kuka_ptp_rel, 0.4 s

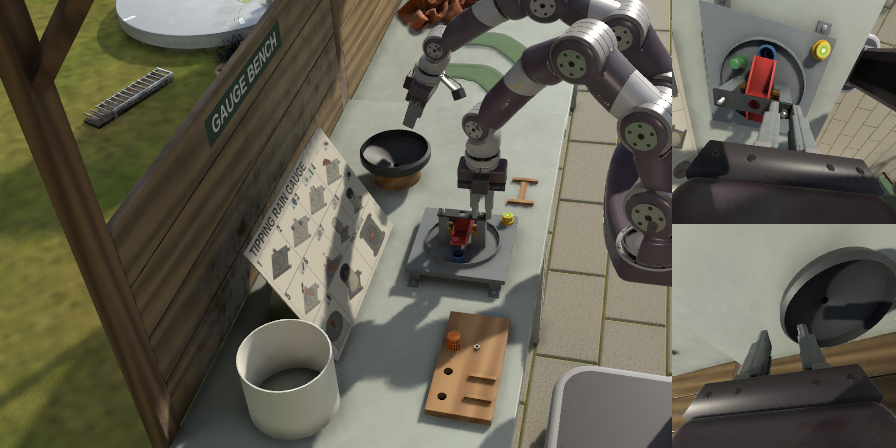R joints 7 36 22 68 -1 33 2, 617 -262 125, 33 -5 -94, 15 99 0, 39. L joints -21 12 28 102 0 37 113, 395 65 124, 0 0 -100, -100 -4 0, 17. Torso joints 718. Base. Camera 173 1443 1274, 29 -71 -64, -95 -29 -11

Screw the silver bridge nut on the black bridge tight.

L: PTP_REL {A1 -0.04, A2 0.19, A3 -0.12, A4 -0.31, A5 0.19, A6 0.59, A7 32.48}
